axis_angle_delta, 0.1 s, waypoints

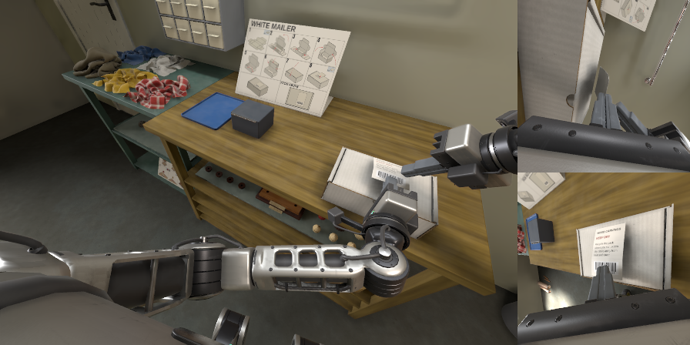R 475 -198 149, 36 45 -82, -3 -87 -49, 0. L 460 -173 114, 97 -22 -10, 10 -2 99, 0. Base. Head 17 48. Camera 115 23 454, 64 19 -74, 29 -96 0

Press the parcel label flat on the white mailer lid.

right position: 6.4 -1.2 -1.5; rotation: 0.02 -0.01 -1.00 10.6; gripper: 0.0
left position: -0.4 -1.6 -2.2; rotation: 0.14 0.01 -0.99 0.3
base: 0.1 0.0 0.0
head: -0.5 -0.4
